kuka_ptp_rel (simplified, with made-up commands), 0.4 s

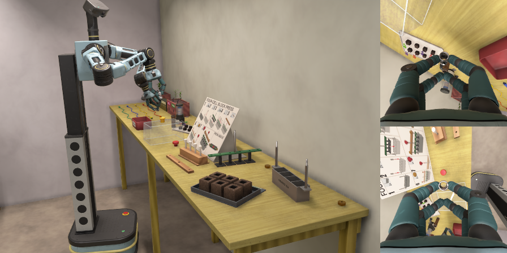R joints 29 68 -26 131 -116 98 41, 422 -293 318, 26 -5 -96, -96 -11 -26, 11, tips 19 -14 131, 19 14 131, -19 6 128, -19 -6 128. L joints 80 20 -112 114 -133 85 -109, 406 56 176, 41 16 -90, -79 56 -26, 12, tips 19 14 131, 19 -13 130, -19 -6 128, -19 6 128. Torso joints 903. Base. Camera 400 -2317 622, 9 97 -24, 99 -10 -4

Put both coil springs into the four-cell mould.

R: PTP_REL {A1 -0.03, A2 0.04, A3 0.02, A4 -0.07, A5 0.03, A6 -0.07, A7 -0.08}
R: GRIP(0.0)
L: PTP_REL {A1 2.02, A2 10.22, A3 10.94, A4 4.01, A5 10.66, A6 -9.56, A7 -0.73}
L: GRIP(0.0)
L: SET_ring({ring_x 0.0, ring_y -1.0, ring_z -0.3})
